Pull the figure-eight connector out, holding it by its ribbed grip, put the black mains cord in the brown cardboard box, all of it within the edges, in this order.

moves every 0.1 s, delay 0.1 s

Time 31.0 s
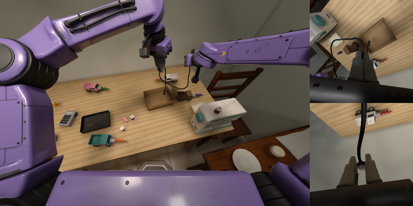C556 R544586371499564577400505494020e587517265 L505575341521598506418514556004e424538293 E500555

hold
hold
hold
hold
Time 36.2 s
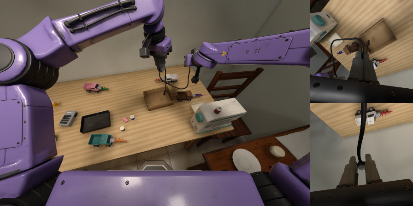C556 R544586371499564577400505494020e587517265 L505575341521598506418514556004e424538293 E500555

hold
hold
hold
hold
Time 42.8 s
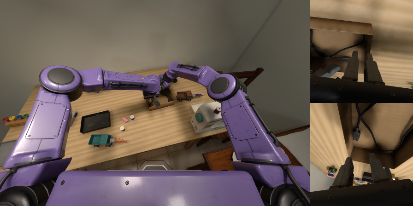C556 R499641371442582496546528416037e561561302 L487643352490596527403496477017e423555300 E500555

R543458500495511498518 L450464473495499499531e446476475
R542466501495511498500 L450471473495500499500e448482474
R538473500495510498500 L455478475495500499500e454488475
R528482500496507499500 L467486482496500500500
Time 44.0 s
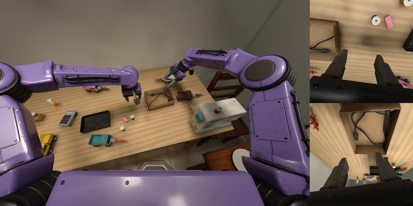C556 R518625372444583500532521408060e571549297 L465628340491598520403496477060e402547290 E500555

hold
hold
hold
hold
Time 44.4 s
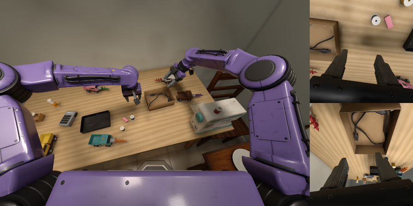C556 R518625372444583500532521408060e571549297 L465628340491598520403496477060e401547289 E500555

done
